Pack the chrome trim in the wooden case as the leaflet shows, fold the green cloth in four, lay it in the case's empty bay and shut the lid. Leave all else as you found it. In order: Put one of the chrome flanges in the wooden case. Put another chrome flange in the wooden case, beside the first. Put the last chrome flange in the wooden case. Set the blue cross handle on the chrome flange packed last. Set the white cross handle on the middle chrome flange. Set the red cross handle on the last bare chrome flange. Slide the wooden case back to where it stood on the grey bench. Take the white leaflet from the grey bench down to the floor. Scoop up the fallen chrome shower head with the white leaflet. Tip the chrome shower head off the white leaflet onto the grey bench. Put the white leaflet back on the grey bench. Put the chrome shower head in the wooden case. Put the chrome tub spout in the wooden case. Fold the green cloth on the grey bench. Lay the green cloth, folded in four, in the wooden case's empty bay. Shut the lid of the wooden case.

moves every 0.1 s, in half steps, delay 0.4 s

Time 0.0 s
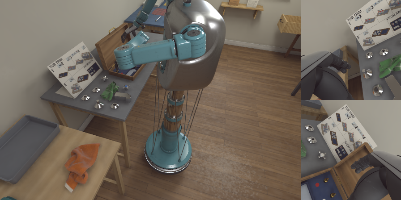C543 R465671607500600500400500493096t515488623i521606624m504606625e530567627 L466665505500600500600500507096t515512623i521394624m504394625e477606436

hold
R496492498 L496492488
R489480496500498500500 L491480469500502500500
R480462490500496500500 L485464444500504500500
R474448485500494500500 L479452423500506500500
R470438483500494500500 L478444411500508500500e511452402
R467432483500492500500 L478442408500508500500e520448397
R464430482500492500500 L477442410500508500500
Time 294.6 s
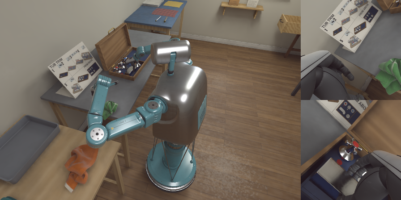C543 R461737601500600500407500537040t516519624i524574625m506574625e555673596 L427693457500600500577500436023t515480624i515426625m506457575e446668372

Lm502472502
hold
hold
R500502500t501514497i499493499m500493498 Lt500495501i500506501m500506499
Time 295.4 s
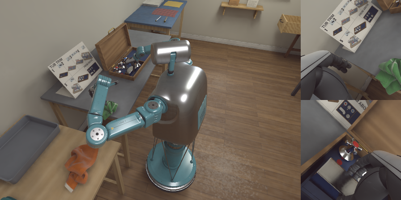C543 R461737601500600500407500537040t516519624i524574625m506574625e555673596 L427693457500600500577500436096t515512623i523394624m506394625e446668372

Rt500498500i500503500m500503500 Lt499487500i500511500m501512500
Rt500492500i500508500m500507500 Lt500487500i500512500m500512500
R500500500t500494500i500506500 Lt500489500i500512500m500512500
Rt500497500 Lt500490500i500512500m500512500
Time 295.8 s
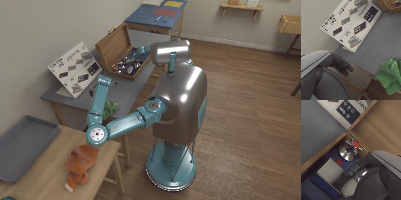C543 R461737601500600500407500537045t515516624i524576625m507576625e555673596 L427693457500600500577500436071t516497624i524410626m506410625e446668372

Rm500502500 Lt500491500i500506500m500505500
Lt500498500i500506500m500505500
Lt500497500
Lt500498499
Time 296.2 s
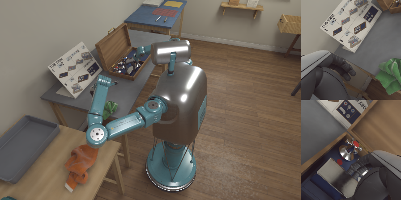C543 R461737601500600500407500537058t515510624i524582625m507582625e555673596 L427693457500600500577500436041t515482624i524425626m507426625e446668372

Lt501486497i499507498m500506498
Lt500499500i500501500m500501500
Lt500493499i500504499m500504499
R500488500e497490500 L500504500t499505501i500496501m500498501
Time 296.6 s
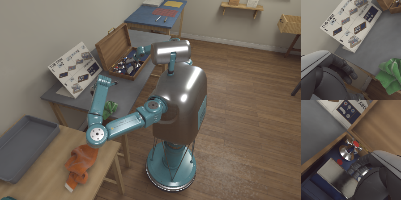C543 R461737601500600500407500537058t515510624i524583625m507583625e555673596 L427692457500600500577500436029t515477624i524432626m507432625e446668372

R500470500e504482499 L498510501500498500500m500498501
R500448487500496500500t500505500i500495500m500495500e507478500 L497516502499496498500t500504501
R505430466500488500500 L497522502499496498500
R507432440500478500500t500505500i500495500m500495500 L495528504499496498500
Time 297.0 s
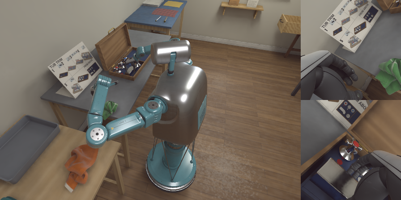C543 R461737601500600500407500537058t515510624i524583625m507583625e555672596 L427693457500600500577500436018t515469623i524436625m507436624e446668372

R509448416499468498500t500504500i500495500m500495500 L495534504499494498500
R509464403499462498500t500504500m500496500 L494538505498492497500
R510470397500460500500t499500500i499500500m500499500 L492542506498492497500
R510470397500460500500t500508499i499496500m500496499e490484497 L492544506499492498500
